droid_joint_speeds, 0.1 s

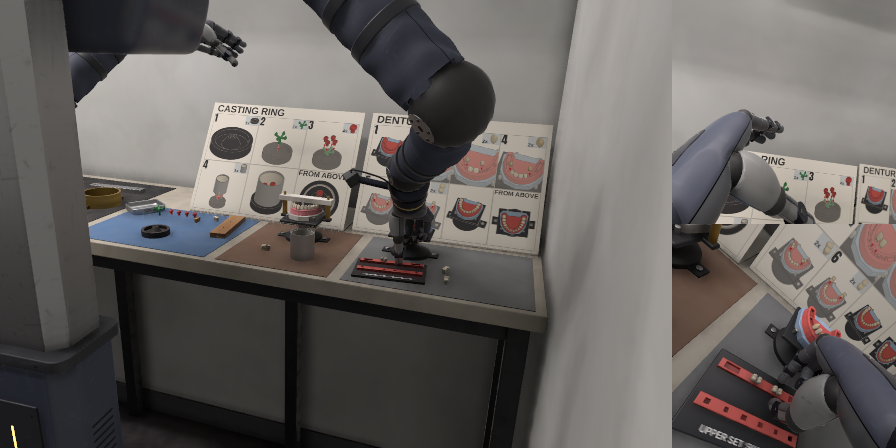R joints -18 48 -16 98 21 -33 31, 396 -381 27, 0 0 -100, 100 0 0, 10, tips 15 29 124, 15 65 126, 6 43 74, -10 40 66, -21 39 60. L joints 17 13 -21 122 16 -56 60, 561 35 395, 39 -74 -55, -92 -26 -29, 96, tips 15 12 123, 21 -106 124, 4 -106 125, -13 -107 122, -28 -104 102. Torso joints 928. Base. Camera -594 -497 410, 92 23 -31, 25 -97 3

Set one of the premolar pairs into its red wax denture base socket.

[0.02, -0.03, -0.02, -0.05, -0.01, 0.03, -0.02, 0.89, 0.000, 0.000, 0.000, 0.000, 0.000, 0.000, 0.000, 0.000, 0.000, 0.000, 0.000, 0.000, 0.000, 0.000, 0.000, 0.00, 0.00, 0.00, 0.00, 0.00, 0.00, 0.00, 0.00, 0.000, 0.000, 0.000, 0.000, 0.000, 0.000, 0.000, 0.000, 0.000, 0.000, 0.000, 0.000, 0.000, 0.000, 0.000, 0.000, 0.000, 0.000, 0.00]
